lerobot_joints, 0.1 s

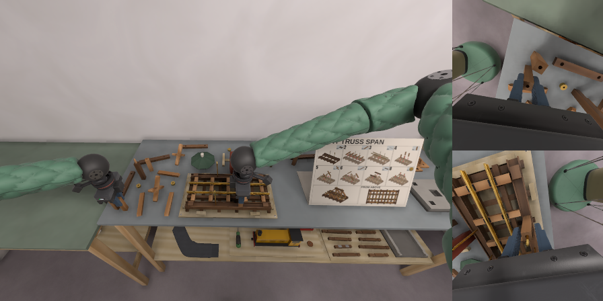R joints 95 32 -119 128 76 -67 7, 529 -44 983, 0 -1 -100, -100 -1 0, 30. L joints 76 82 -104 127 70 -70 -33, 518 446 948, 0 0 -100, 99 14 0, 17. Torso joints 830. Base. Head 1 43. Camera 145 6 1594, 73 2 -69, 3 -100 0
{"right_j1.pos": 94.6, "right_j2.pos": 32.0, "right_j3.pos": -119.0, "right_j4.pos": 127.9, "right_j5.pos": 75.6, "right_j6.pos": -67.1, "right_j7.pos": 7.5, "right_grip.pos": 27, "left_j1.pos": 76.4, "left_j2.pos": 81.7, "left_j3.pos": -103.8, "left_j4.pos": 127.4, "left_j5.pos": 70.4, "left_j6.pos": -69.5, "left_j7.pos": -32.7, "left_grip.pos": 16, "t1.pos": 830.1, "forward.pos": 0.0, "left.pos": 0.0, "turn_left.pos": 0.0, "pan.pos": 1.4, "tilt.pos": 43.0}

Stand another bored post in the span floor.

{"right_j1.pos": 94.5, "right_j2.pos": 32.0, "right_j3.pos": -119.0, "right_j4.pos": 127.9, "right_j5.pos": 75.6, "right_j6.pos": -67.1, "right_j7.pos": 7.5, "right_grip.pos": 27, "left_j1.pos": 76.3, "left_j2.pos": 81.6, "left_j3.pos": -103.8, "left_j4.pos": 127.2, "left_j5.pos": 70.6, "left_j6.pos": -69.6, "left_j7.pos": -33.0, "left_grip.pos": 0, "t1.pos": 830.1, "forward.pos": -0.1, "left.pos": 0.0, "turn_left.pos": 0.0, "pan.pos": 1.3, "tilt.pos": 42.9}
